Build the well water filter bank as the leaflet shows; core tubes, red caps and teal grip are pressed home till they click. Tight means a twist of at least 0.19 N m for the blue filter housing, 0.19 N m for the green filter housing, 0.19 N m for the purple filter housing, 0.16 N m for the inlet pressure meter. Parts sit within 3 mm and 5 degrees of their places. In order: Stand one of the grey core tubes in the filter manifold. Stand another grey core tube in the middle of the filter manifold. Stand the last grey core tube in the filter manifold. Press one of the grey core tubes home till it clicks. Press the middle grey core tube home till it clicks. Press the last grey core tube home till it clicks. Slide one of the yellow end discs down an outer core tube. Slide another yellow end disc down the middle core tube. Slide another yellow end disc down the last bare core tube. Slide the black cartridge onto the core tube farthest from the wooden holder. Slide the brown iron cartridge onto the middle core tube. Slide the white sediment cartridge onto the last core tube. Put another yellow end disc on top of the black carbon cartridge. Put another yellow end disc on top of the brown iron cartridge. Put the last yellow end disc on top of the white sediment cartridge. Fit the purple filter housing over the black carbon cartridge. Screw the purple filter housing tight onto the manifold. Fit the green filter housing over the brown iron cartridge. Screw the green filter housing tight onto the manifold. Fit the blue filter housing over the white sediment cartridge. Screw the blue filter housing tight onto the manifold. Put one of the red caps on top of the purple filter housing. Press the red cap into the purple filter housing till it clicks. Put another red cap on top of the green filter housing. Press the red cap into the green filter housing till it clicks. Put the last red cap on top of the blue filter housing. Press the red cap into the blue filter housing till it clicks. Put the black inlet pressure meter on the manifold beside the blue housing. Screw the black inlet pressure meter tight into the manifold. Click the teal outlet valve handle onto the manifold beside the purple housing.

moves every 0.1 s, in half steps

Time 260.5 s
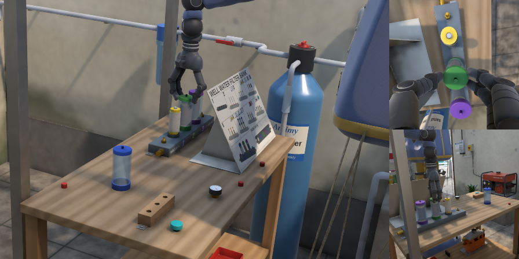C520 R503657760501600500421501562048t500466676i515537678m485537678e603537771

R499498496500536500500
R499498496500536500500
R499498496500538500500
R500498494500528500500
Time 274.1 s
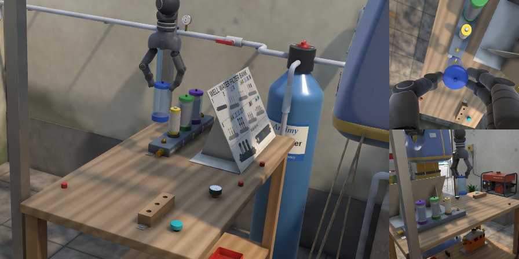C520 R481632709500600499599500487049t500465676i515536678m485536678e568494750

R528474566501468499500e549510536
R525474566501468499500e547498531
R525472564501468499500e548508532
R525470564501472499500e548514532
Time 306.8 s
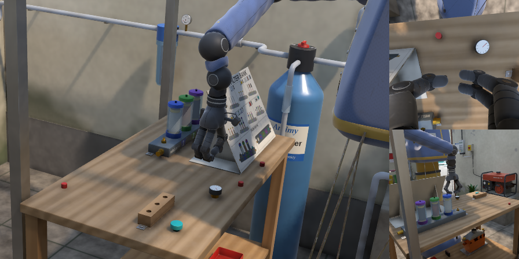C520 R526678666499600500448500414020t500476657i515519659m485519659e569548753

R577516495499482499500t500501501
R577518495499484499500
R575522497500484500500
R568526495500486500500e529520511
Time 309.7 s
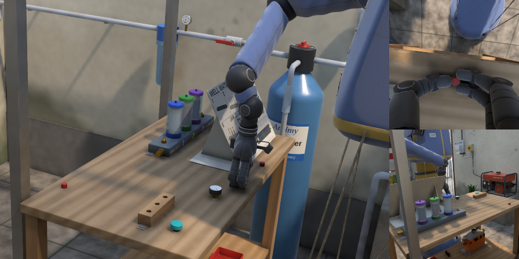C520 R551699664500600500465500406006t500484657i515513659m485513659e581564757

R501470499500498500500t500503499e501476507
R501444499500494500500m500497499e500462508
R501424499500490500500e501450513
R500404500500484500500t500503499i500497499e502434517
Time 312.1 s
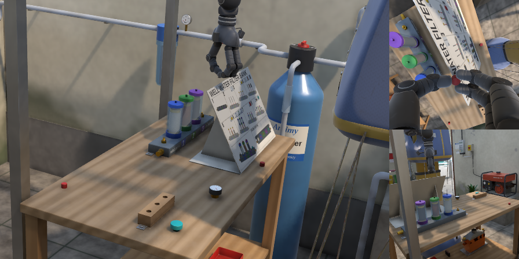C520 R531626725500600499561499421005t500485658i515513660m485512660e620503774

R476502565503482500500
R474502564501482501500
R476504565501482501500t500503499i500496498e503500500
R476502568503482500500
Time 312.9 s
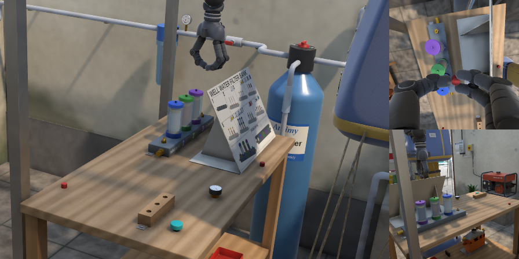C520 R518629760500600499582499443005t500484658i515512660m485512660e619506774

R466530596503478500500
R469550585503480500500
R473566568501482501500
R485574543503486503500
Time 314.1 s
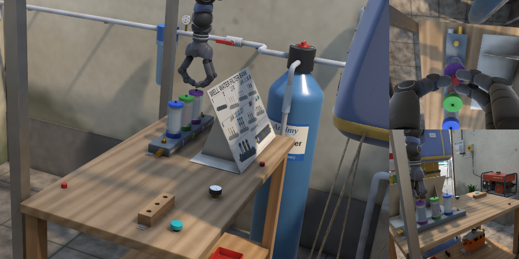C520 R511653782500600499592500461005t500484658i515512660m485512660e608517773

hold
hold
hold
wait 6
R501498499501500499500
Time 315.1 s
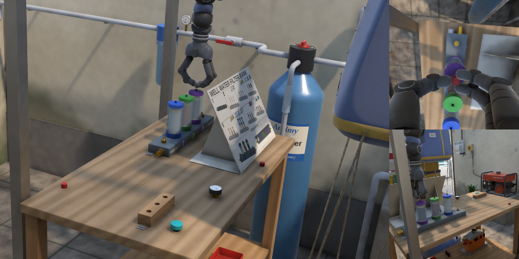C520 R511653782500600499592500460005t500484658i515512660m485512660e608517773

R501502499
R503504497
R503502497
R503502497
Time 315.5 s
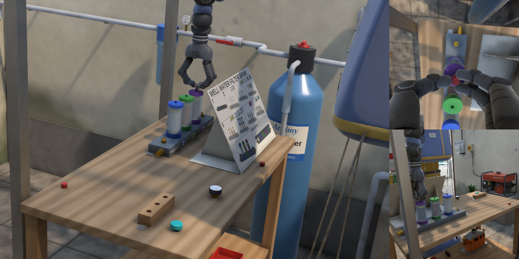C520 R511654782501600500592499460005t500484658i515512660m485512660e607517772

R500504497
R500506497
R500508497
R503508497
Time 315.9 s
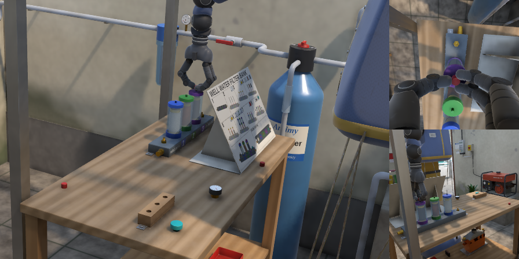C520 R511656782501600500592499460005t500484658i515512660m485512660e606518772

R503508497
R503508497
R500506497
R501496499
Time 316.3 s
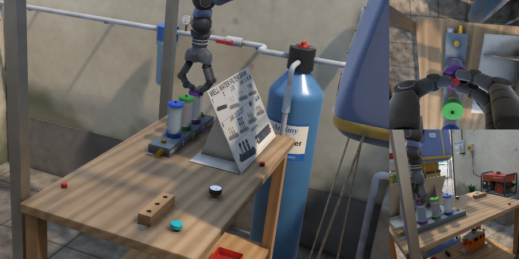C520 R511658782500600500592500460005t500485658i515512659m485512659e606519772

hold
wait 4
Rt500503499
R502496496t500501500i500499500m500499500
R502494496t500499500i500501500m500501500
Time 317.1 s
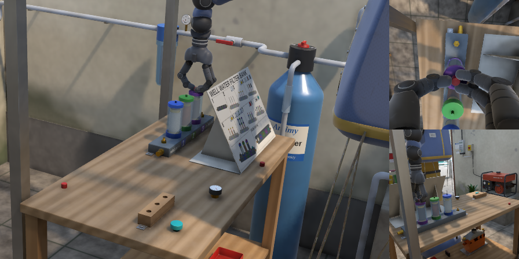C520 R511658782501600500592499460005t500484658i515512659m485512659e606519772

R503490497t500498500i500502500m500502500
R503486497t500497500i500503500m500503500
R500484497t500497500i500504500m500504500
R500484497
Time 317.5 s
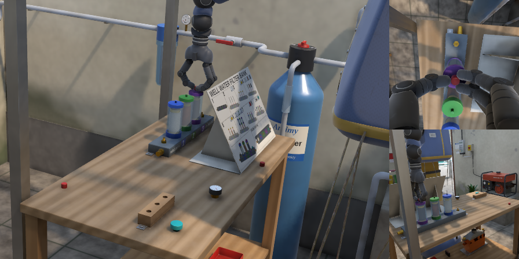C520 R511656782500600500592500460010t500482658i515514660m485514660e607518772

R500484497t500499500i500503500m500503500
R503486497t500506500i500495500m500496500
R507488493i500495500
R512492492
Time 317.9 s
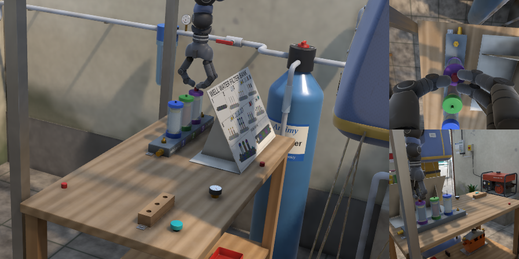C520 R511654782500600500592500460010t500483658i515515660m485515660e608517773

R510494493t500504500i500495500m500495500
Rt500503500i500495500m500495500
R500498494t500503500
R499504496t500504500i500497500m500496500
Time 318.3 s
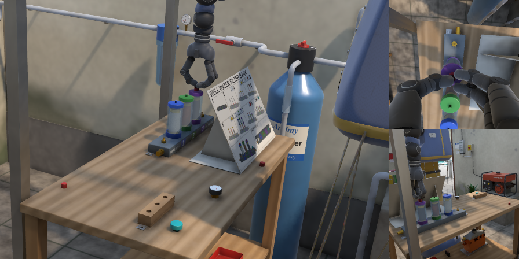C520 R513653781500600500592500460000t500488658i515509660m485509660e609517773

R500508497t500501499m500499499
R503508497t500507496i500494497m500494497
R504510496t500513492i500488493m500488493
R504514496t500518488i500483489m500484490
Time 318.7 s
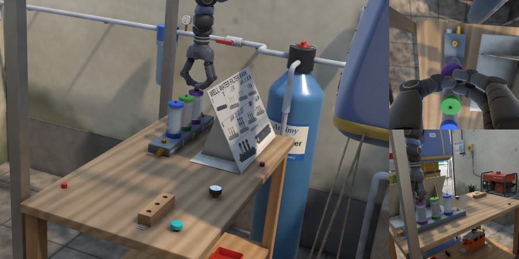C520 R512655781500600500592500460000t500494655i515505658m485505658e609518773

R503516497i500485491
R503518497t500514492
R504520496m500487493
R504524496
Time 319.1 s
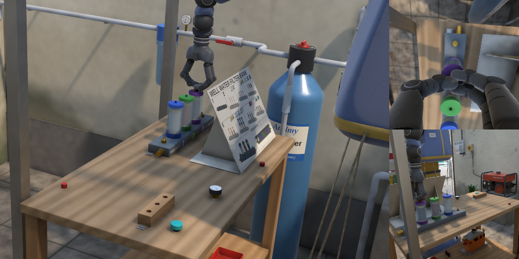C520 R512656781500600500592500460000t500496652i515503657m485503656e608519773

R504528496
R504532496
R500498500500500500500
Rt500513494
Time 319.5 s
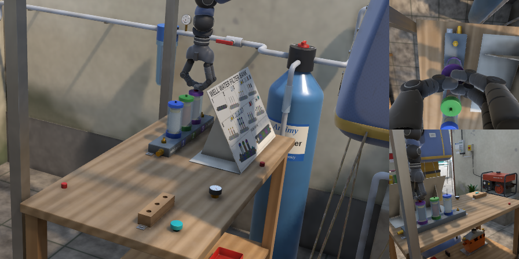C520 R512656781500600500592500460000t500496653i515503657m485503657e608519773

hold
Rt500512493i500488493m500488494
R502502496
Rt500511494i500489494m500489494
hold
R502500496t500506497i500494496m500494497
R502496496t500494502i500506500m500506501
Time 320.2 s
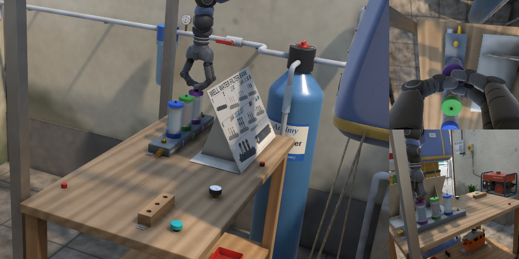C520 R512655781500600500592500460000t500496654i515503658m485503657e609519773

R502490496t500483505i500516502m500516502
R500486497t500481505i500517502m500517502
R499470493t500484505m500514502
R495454486t500498501i500502501m500502501
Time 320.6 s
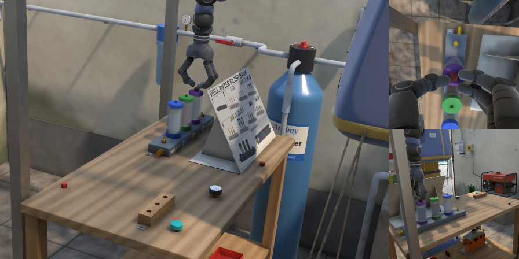C520 R512654782500600500592500460014t500481658i515517659m485517659e609518773

R478454461t500499500i500502501m500502501
R459466432t500500499i500501500m500501500e453484484
R446484411
R441500405
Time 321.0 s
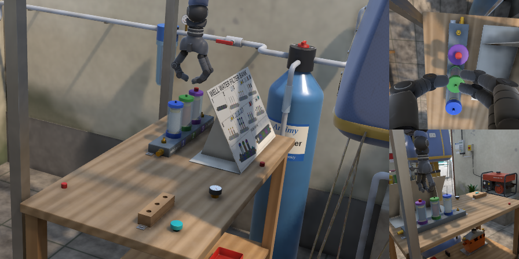C520 R504646769499600500592501461020t500478658i515520660m485520660e602514771

R442514407
R442518407
R444518408e424516467
R445518407
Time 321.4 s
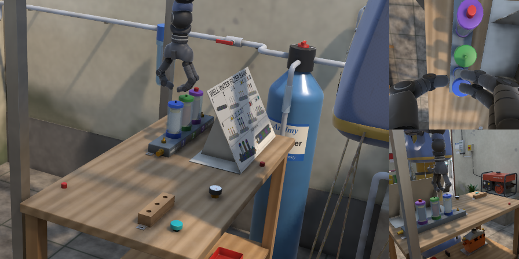C520 R491650750500600500592500460020t500478658i515521660m485521660e587517765

R445518407
R444520405
R442520407
R442518409e426520451
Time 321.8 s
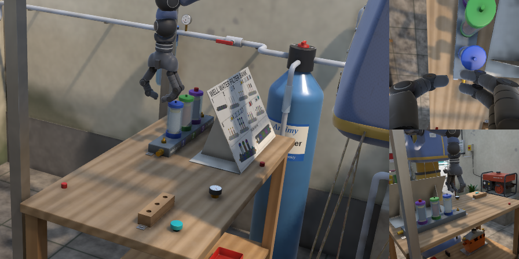C520 R478655731500600500592500460020t500478658i515521660m485521660e572521757

R444520408e423520445
R444518405
R442518407
R445522407
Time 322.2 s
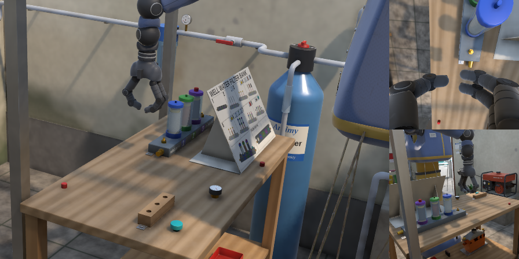C520 R466659715500600500592500460020t500478658i515521660m485521660e556525745

R442520407
R442518407e428526430
R445520407e430528426
R444518408e436528423
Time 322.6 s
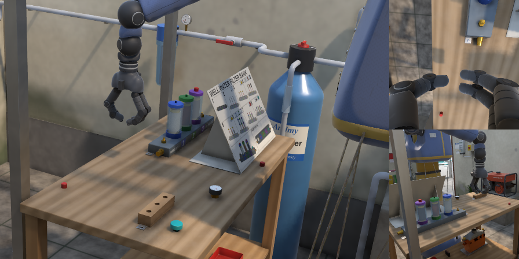C520 R452664693500600500592500460021t500478658i515521660m485521660e541530731

R444520408e437530419
R445522407
R442518407
R444518408
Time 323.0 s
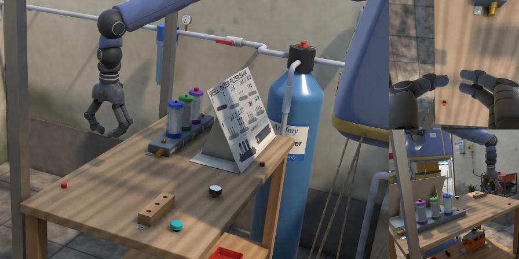C520 R439669674500600500592500460021t500478658i515521660m485521660e528535714

R445520407500500500500
R444520408
R444522408
R446528408
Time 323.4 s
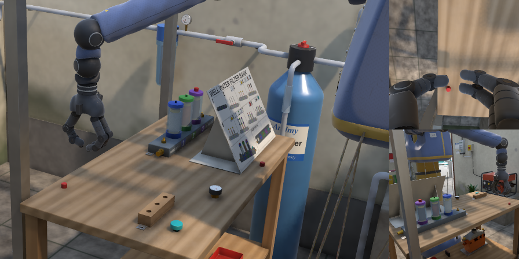C520 R428674658501600500592499460021t500478658i515521660m485521660e517543692

R448536413
R451548420
R465556440
R480558466
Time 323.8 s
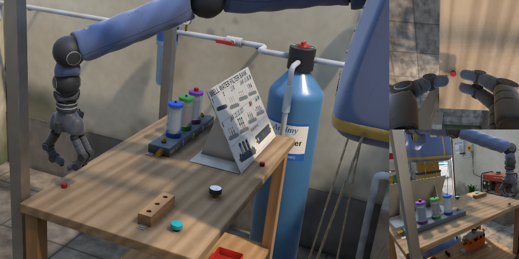C520 R416685639501600500592499460021t500478658i515521660m485521660e511553666

R494548487
R500530497
R503514500
R503506500
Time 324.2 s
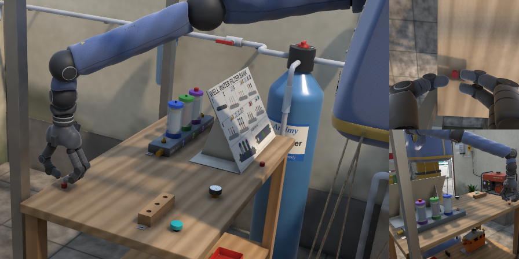C520 R414692638501600500592499460021t500478658i515521660m485521660e511560659

hold
R504500499
hold
hold
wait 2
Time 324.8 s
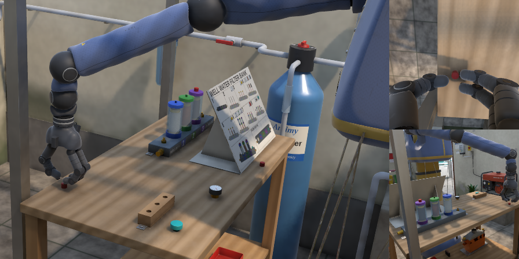C520 R414693638500600500592500460021t500478658i515521660m485521660e511560659

R506498500
hold
hold
hold
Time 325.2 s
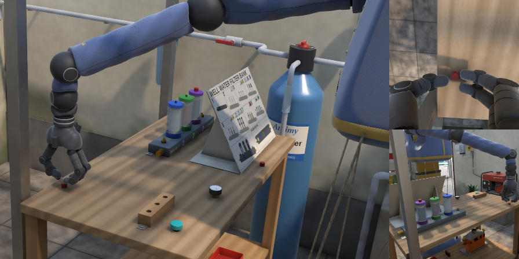C520 R414693638500600500592500460021t500478658i515521660m485521660e511560659

R503506500500502500500
R504516502
R506524500
R504524499t500504500i500496500m500496500
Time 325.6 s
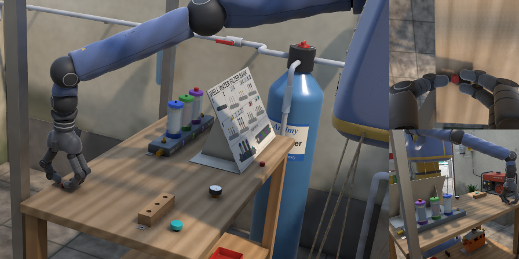C520 R415697638501600500591499460021t500478658i515521660m485521660e512563657

R504514499t500505500i500495500m500495500
R504504499t500505500
Rt500504500i500495500m500495500
R504498499499500501500t500503500i500495500m500495500
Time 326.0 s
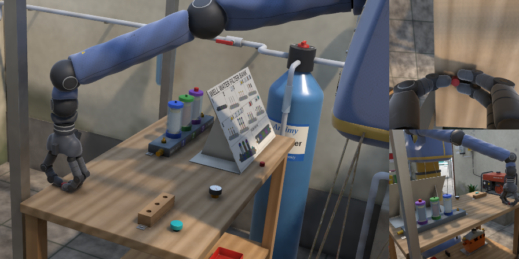C520 R414699638500600500591500460010t500483659i515515660m485516660e512565655

Rt500498500i500495500m500500501
Ri500495500m500501500
Ri500495500
Ri500495500
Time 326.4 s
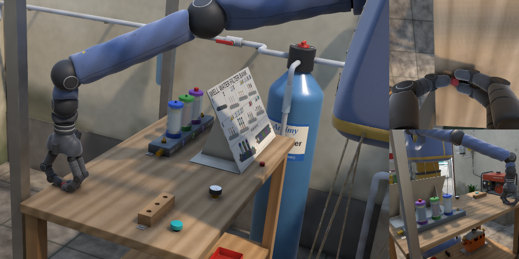C520 R414699638500600499591500460009t500481659i515510660m485516660e512565657

Rt500503499i500500499m500497499
Rt500505499i500500499m500496499
Rt500503499i500501499m500497499
hold
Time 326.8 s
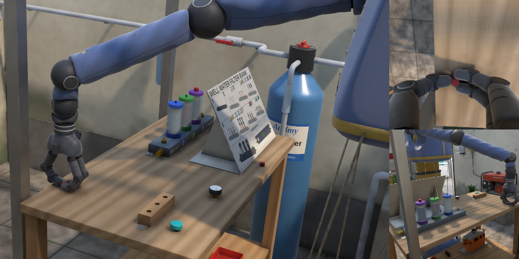C520 R414699638500600499591500460006t500483658i515509659m485515660e512565657

Rt500502499m500497499
Ri500499500
hold
R504496499t500503499m500496499
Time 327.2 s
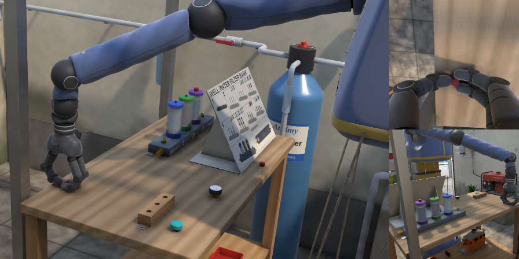C520 R414699638500600499591500460006t500483658i515509659m485514660e512565657

R504484499
R506470500i500498499
R514452512t500503499
R524436529m500495498e497448571
